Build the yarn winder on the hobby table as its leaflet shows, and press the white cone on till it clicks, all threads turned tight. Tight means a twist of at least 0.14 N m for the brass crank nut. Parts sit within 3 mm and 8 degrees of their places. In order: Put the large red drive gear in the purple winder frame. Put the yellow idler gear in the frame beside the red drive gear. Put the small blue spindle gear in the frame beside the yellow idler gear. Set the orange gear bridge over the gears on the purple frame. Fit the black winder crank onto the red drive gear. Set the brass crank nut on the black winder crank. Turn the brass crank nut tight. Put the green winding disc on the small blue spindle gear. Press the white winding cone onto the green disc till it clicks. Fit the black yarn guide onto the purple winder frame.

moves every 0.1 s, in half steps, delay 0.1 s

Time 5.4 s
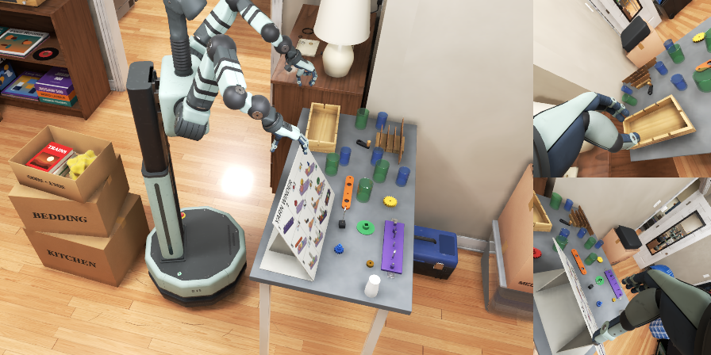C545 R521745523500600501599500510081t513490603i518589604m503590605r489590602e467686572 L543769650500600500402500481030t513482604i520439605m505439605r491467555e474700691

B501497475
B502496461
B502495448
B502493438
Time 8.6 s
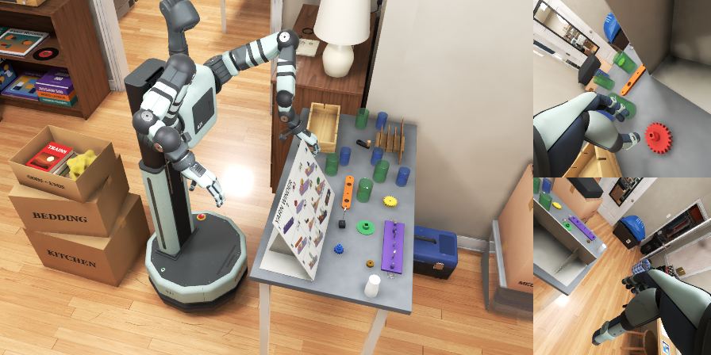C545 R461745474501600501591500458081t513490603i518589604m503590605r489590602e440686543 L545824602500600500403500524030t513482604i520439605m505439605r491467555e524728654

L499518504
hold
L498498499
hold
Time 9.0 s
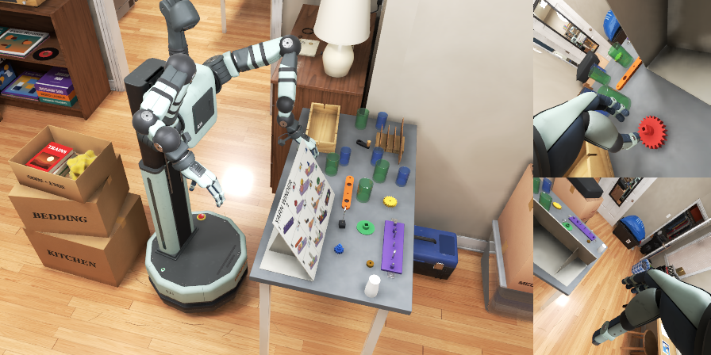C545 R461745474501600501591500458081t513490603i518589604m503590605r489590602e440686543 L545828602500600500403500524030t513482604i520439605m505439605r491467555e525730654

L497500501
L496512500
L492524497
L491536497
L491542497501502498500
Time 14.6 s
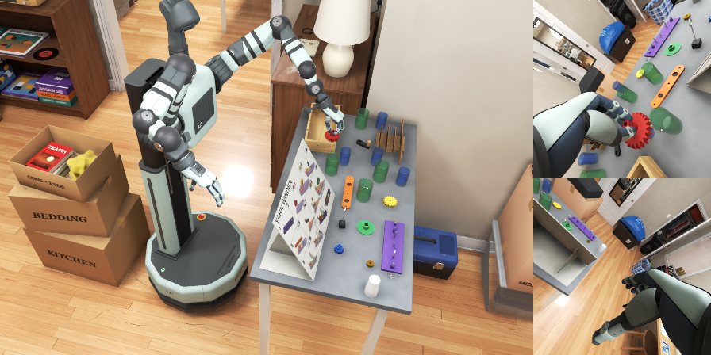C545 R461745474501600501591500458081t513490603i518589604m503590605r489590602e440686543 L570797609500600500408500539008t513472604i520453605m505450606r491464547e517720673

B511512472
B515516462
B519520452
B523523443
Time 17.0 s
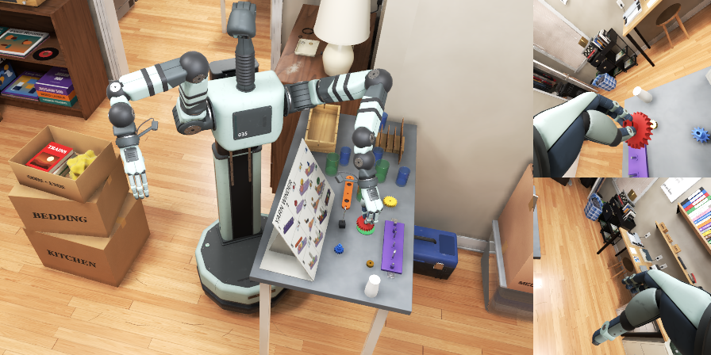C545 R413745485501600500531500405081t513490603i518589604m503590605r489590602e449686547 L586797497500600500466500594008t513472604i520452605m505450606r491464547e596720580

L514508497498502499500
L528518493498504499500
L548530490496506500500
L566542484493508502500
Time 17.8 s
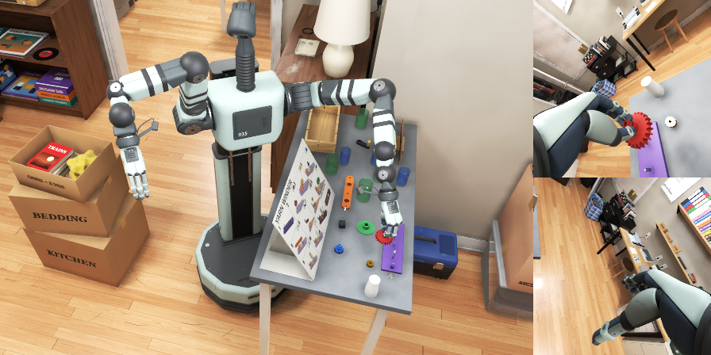C545 R414745485501600500531500405081t513490603i518589604m503590605r489590602e449686547 L607811490499600492476507597008t513472604i520453605m505450606r491464547e603733580

L538536495t502481492
L511524498
L500512500t502488495i499505498m499510495
Lt502488496
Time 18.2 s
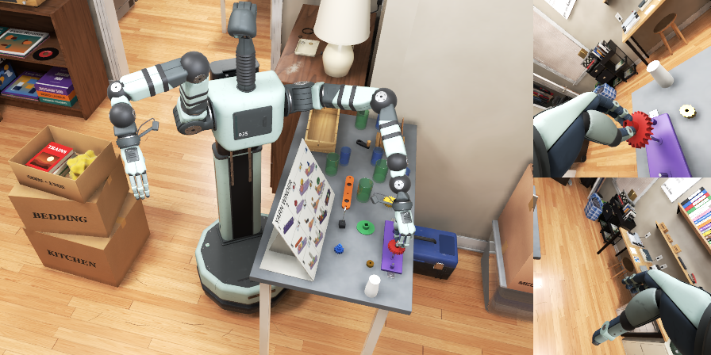C545 R414745485501600500531500405081t513490603i518589604m503590605r489590602e449686547 L615819488498599490479510597007t512471604i520453605m506450606r491464547e603738578

hold
hold
hold
hold
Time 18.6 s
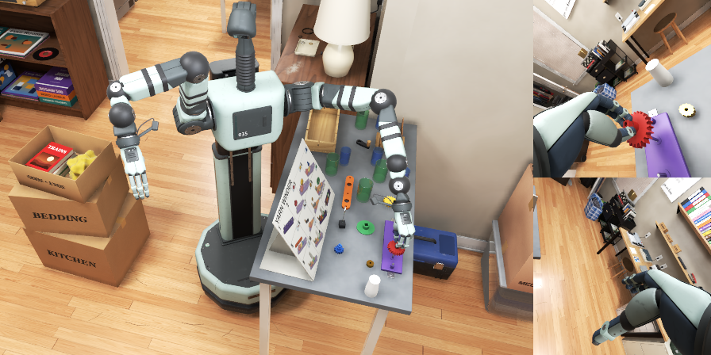C545 R414745485501600500531500405081t513490603i518589604m503590605r489590602e449686547 L615819488498599490479510597007t513472604i520453605m505451605r491464547e603738578

L497496501
hold
L497496501
hold
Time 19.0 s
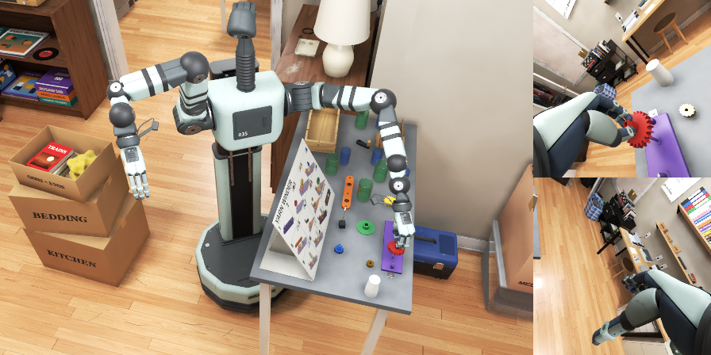C545 R413745485501600500531500405081t513490603i518589604m503590605r489590602e449686547 L615819488498599490479510597007t513472604i520453605m505451605r491464547e603738578

hold
L497504508500502494500
L498510512503502486500
L498512510503502486500
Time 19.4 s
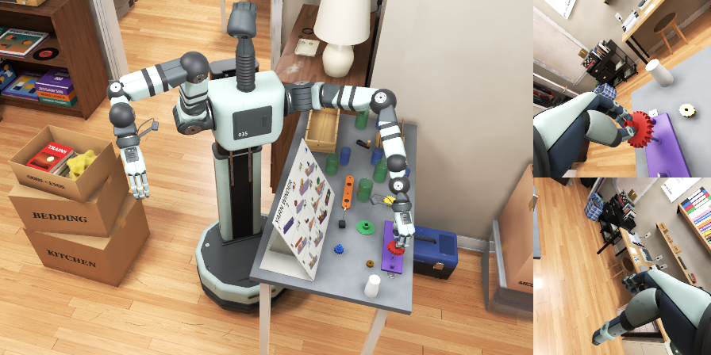C545 R414745485501600500531500405081t513490603i518589604m503590605r489590602e449686547 L615820489501599490480510598007t513472604i520453605m505451605r491464547e603738578

L498510506501502492500
L497508503
hold
hold
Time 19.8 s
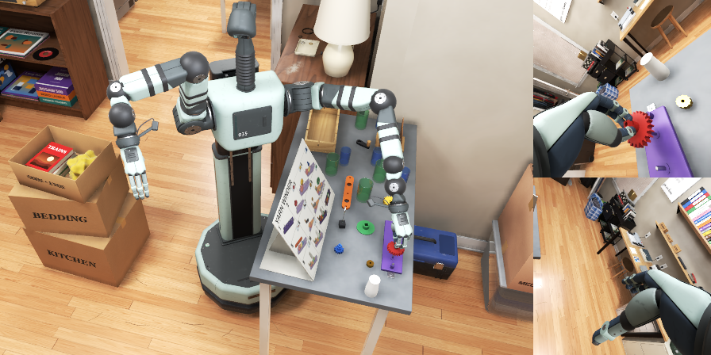C545 R413745485501600500531500405081t513490603i518589604m503590605r489590602e449686547 L615822489506599491482510598007t513471604i520453605m505452605r491464547e603738578

hold
L499498502502502501500
L499502502503506499500
L499506502
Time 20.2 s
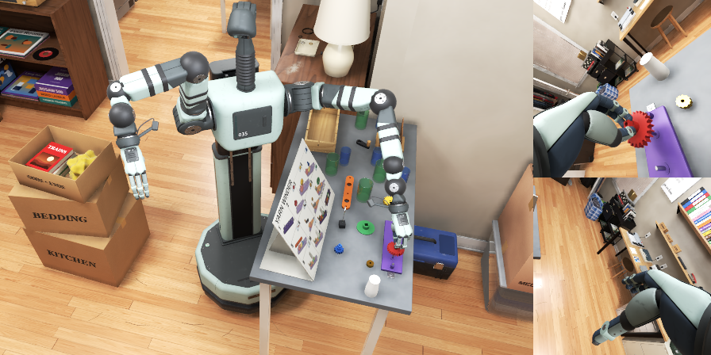C545 R413745485501600500531500405081t513490603i518589604m503590605r489590602e449686547 L615822489506599492483509598007t513471604i520453605m505452605r491464547e603738577

L497508501
L499508502
L499508504
Lt502487496i498507498
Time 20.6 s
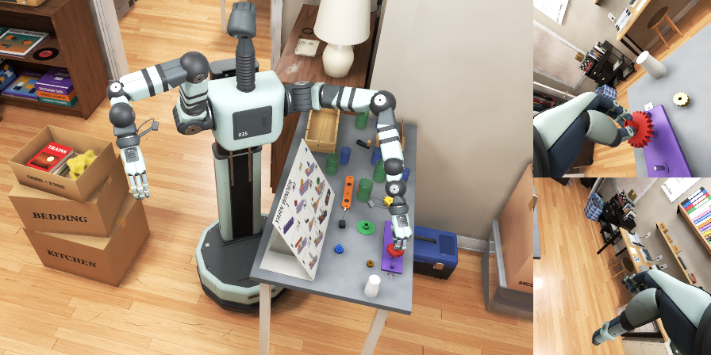C545 R414745485501600500531500405081t513490603i518589604m503590605r489590602e449686547 L615824489507599492484509598007t513471604i520453605m505452605r491464547e603739577

hold
hold
L498500499501502503500
L500502500501504503500
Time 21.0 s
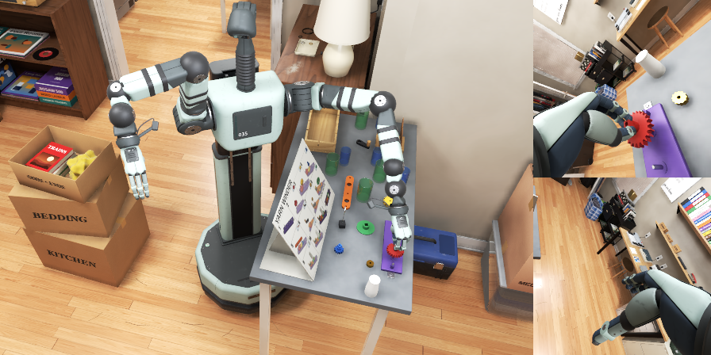C545 R413745485501600500531500405081t513490603i518589604m503590605r489590602e449686547 L615825490506599492484509598007t513471604i519452605m505452605r491464547e603739576

L499512502
L499520504
L497524503
L497524501500500500500
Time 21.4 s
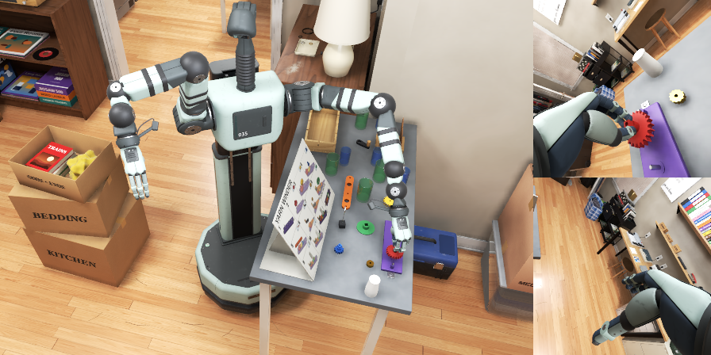C545 R414745485501600500531500405081t513490603i518589604m503590605r489590602e449686547 L615828489505600493486508599007t513471604i519452605m505452605r491464547e603742575

L497524501
L497522501
L497516501e499518491
L497510501e501518496
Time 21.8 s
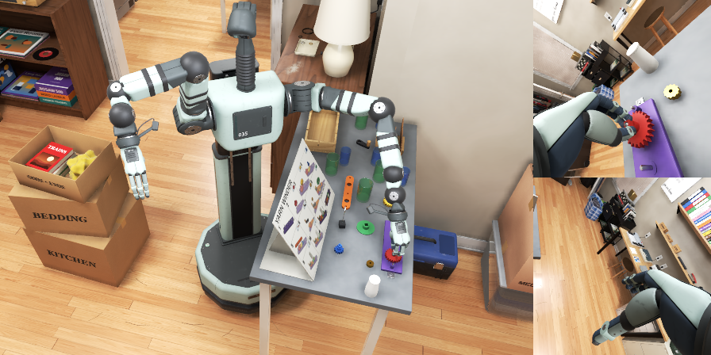C545 R414745485501600500531500405081t513490603i518589604m503590605r489590602e449686547 L615833489505600493486508599007t513471604i519452605m505452605r491464547e602745574

L497504503e501510498
hold
hold
L497498501t500490497i499506498m500506497
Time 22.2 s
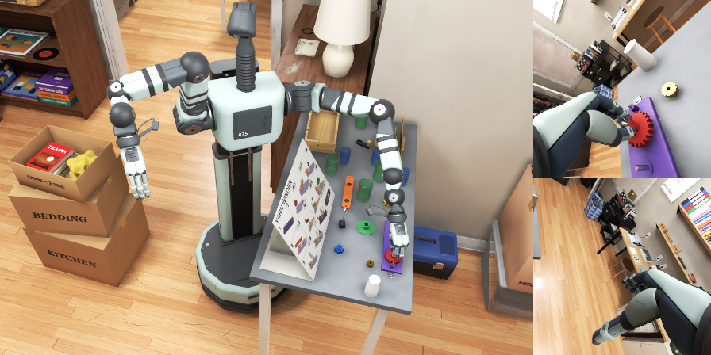C545 R414745485501600500531500405081t513490603i518589604m503590605r489590602e449686547 L615834489505600493486508599007t513471604i519452605m505452605r491464547e603746574

L497496501t500497499i500502499m500502499
Lt500501500i500499500m500499500
hold
Lt501501500i500499500m500499500
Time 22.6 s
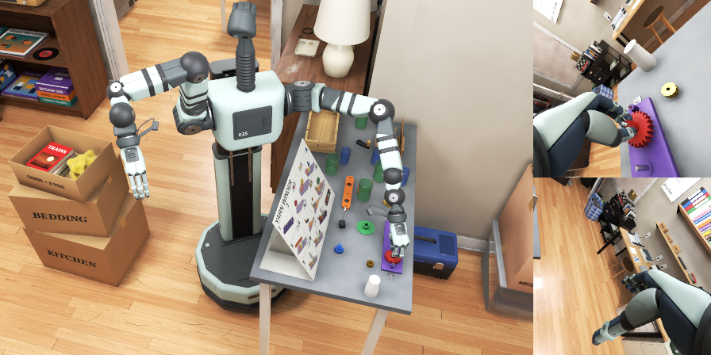C545 R414745485501600500531500405081t513490603i518589604m503590605r489590602e449686547 L615834489505600493486508599010t513473604i519451605m504451605r491464547e603746574

Li500499500m500499500
L499494502t501503500i500497500m500496500
L499488502t500507500i500491500m500492500r500501502
L497474501t500510500i500489500m500489500r500502505
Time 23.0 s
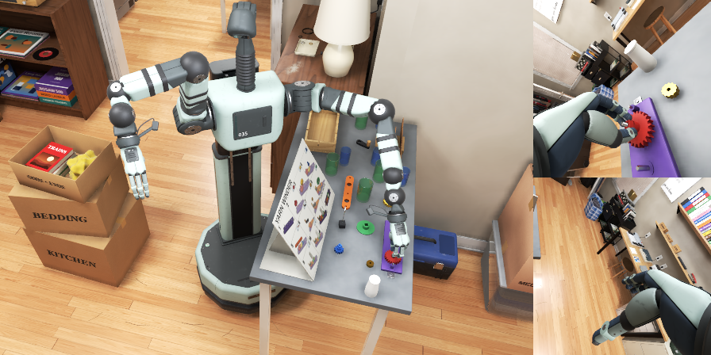C545 R414745485501600500531500405081t513490603i518589604m503590605r489590602e449686547 L615833489505600493486508599016t513476604i519448605m504447605r491464547e603745574

L498460506t499511500i500488500m501488500r500502506
L499446521502498501500t500511500i500489500m501489500r500502505
L500438540502494501500t500511500i500489500m501489500r500501504
L506448575504490501500t500512500i500488500m500489500
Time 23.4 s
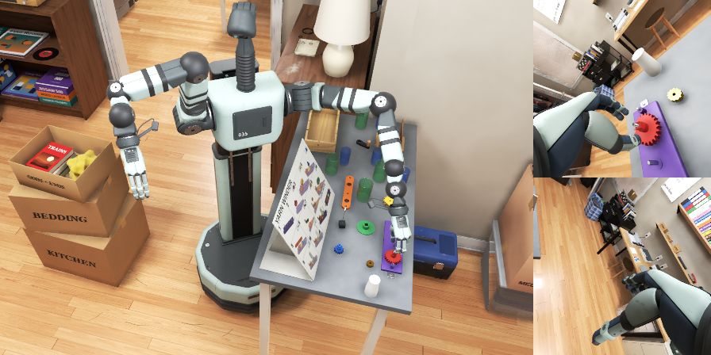C545 R413745484501600500531500405081t513490603i518589604m503590605r489590602e449686547 L615823493505600493484507598043t513489605i520433606m505433605r491467553e604738580

L513468609505484504500t500512500i500488500m500489500r500500502
L517490628505482504500t500507500e528510621
L518506630505482504500e523536628
L519516622505484504500
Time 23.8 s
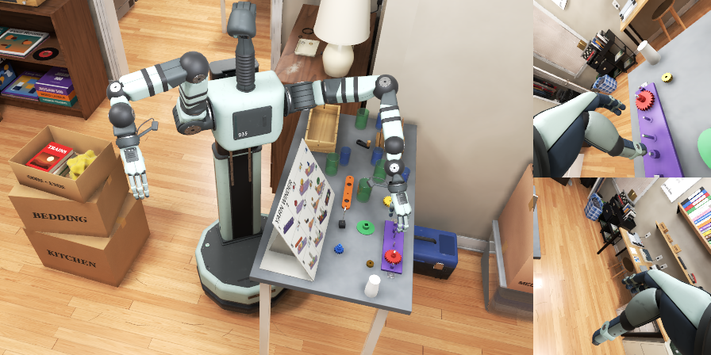C545 R413745485501600500531500405081t513490603i518589604m503590605r489590602e449686547 L619819518503600496472504596064t513499605i520422606m505423605r491467555e610740606

L518518613505484504500
L514522606504486506500
L511524602504488506500e468642603
L513526603505490504500e455622581
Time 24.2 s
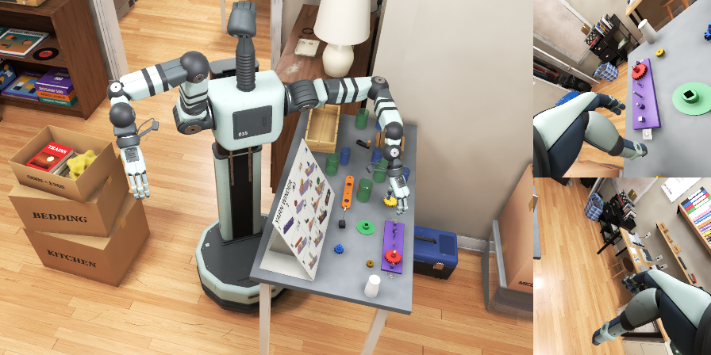C545 R414745485501600500531500405081t513490603i518589604m503590605r489590602e449686547 L622824539500600498463502593065t513499605i520422606m505422605r491467555e607765630

L518526601
L516524585
L509526557
L504524525
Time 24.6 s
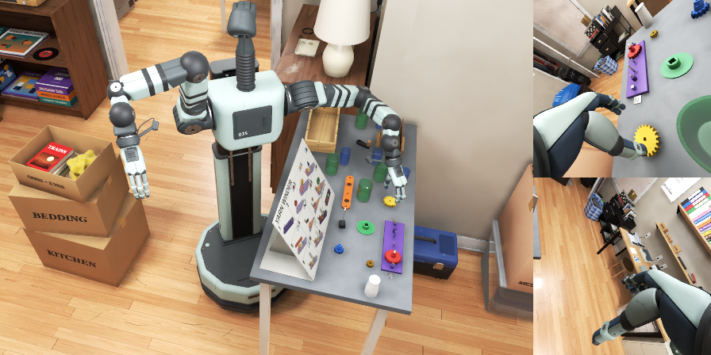C545 R414745485501600500531500405081t513490603i518589604m503590605r489590602e449686547 L626829556500600500460500592065t513499605i520422606m505422605r491467555e598779643

L502514507
hold
hold
hold
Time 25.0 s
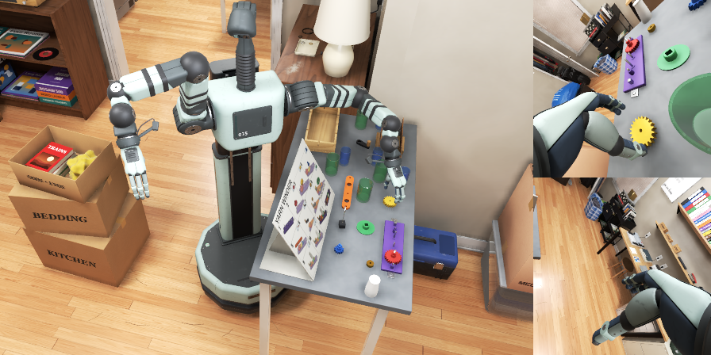C545 R414745484501600500531500405081t513490603i518589604m503590605r489590602e449687547 L626831557500600500460500592065t513499605i520422606m505422605r491467555e597779644

L499508504
L500522506
L500534506
L500540506500498500500
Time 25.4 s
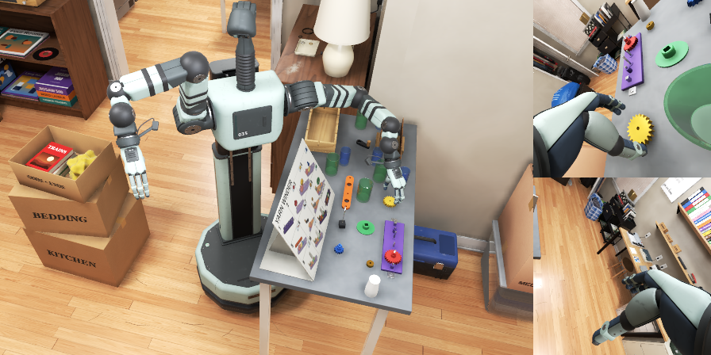C545 R414745485501600500531500405081t513490603i518589604m503590605r489590602e449686547 L626836558500600500460500592065t513499605i520422606m505422605r491467555e596780644

L500534504e494514500
L499522502e494514498
L497510501
hold
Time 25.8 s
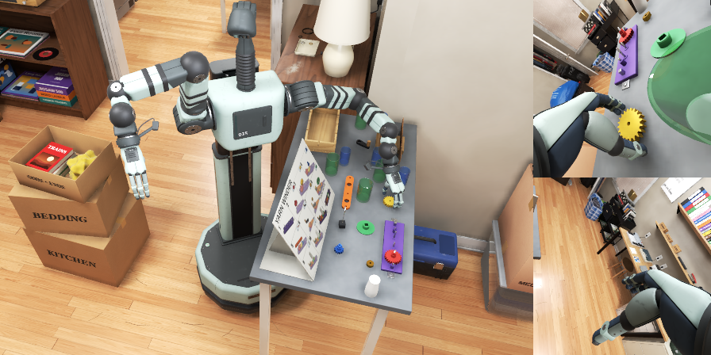C545 R414745485501600500531500405081t513490603i518589604m503590605r489590602e449686547 L627841558500600500459500591065t513499605i520422606m505422605r491467555e595783644

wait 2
Lt500497500i500502500m500503500
Lt500495500i500504500m500505500
Lm500505500
Lt500496500i500504500m500505500
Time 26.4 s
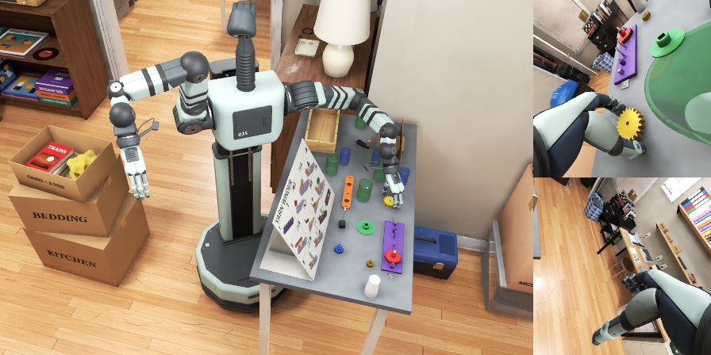C545 R414745485501600500531500405081t513490603i518589604m503590605r489590602e449686547 L627841558500600500459500591058t513496605i520425606m505426605r491467555e595783644

Lt500496500i500504500m500505500
Lt500496500i500504500m500505500
Lt500496500i500504500m500505500
Lt500501500i500504500m500501500
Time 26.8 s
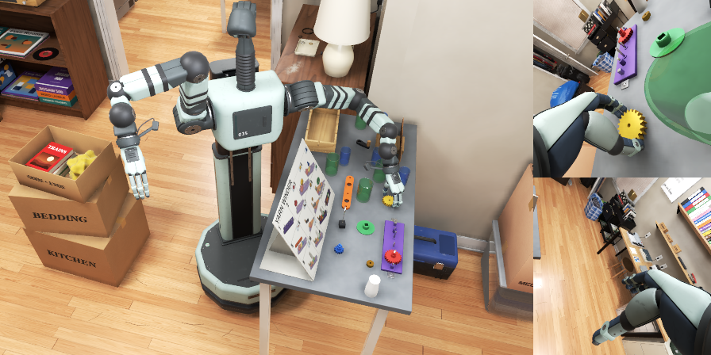C545 R414745485501600500531500405081t513490603i518589604m503590605r489590602e449686547 L627841558500600500459500591050t513492605i520429606m505431605r491467555e595783644

Li500504500
Lt500497500i500501500m500502500
Lt500487499i500503500m500506499r500499499
Lt501478497i500507499m500510498r500500497
